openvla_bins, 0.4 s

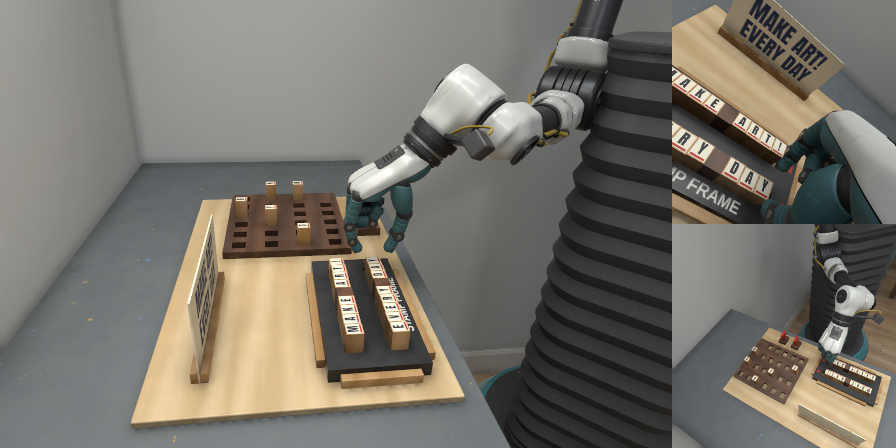R 52 27 641, -5 89 45, -99 1 -12, 17, tips 15 25 124, 15 69 125, 6 44 73, -10 40 65, -21 40 58. Base. Camera 387, 3 -89 -45

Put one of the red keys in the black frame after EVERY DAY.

129 102 166 129 129 127 45 128 128 128 128 128 128 128 128 129 128 129 128 128 128 129 128 128 128
